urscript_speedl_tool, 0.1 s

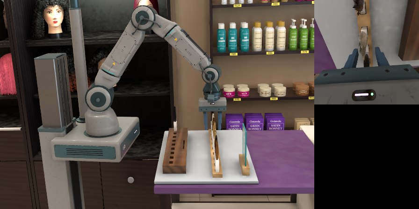R 204 569 1632, 1 100 -1, -100 1 9, 44. Base. Camera 632, -1 27 96, 100 5 0

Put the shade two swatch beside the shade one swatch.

speedl(in_tool([0.000, -0.001, 0.003, 0.00, 0.00, 0.00]), a=5)
rq_move(233)
set_base([0.000, 0.000, 0.00])
